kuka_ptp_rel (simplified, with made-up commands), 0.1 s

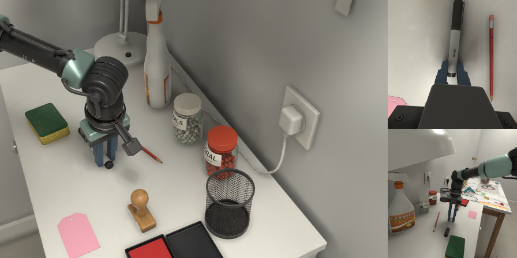R joints -16 81 112 96 -68 -82 -142, 449 -164 17, 16 23 -96, 82 -57 0, 16. Torso joints 617. Camera -54 -517 643, 70 23 -68, 32 -95 1

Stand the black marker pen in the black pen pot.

PTP_REL {A1 -1.84, A2 0.83, A3 -2.35, A4 1.72, A5 -2.06, A6 -0.21, A7 1.33}
GRIP(0.0)
